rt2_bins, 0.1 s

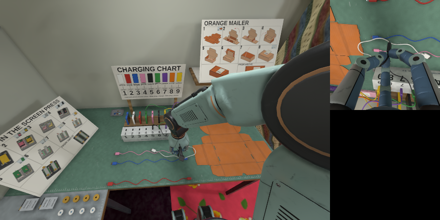R 324 96 128, -1 -12 -99, 55 83 -11, 2, tips 0 -4 148, 14 8 147, -5 4 149. Base. Camera 55 201 695, 70 -8 -71, -12 -99 0

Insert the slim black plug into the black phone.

0 141 137 140 120 123 115 239 128 136 122 118 122 121 138 122 118 128 128 128
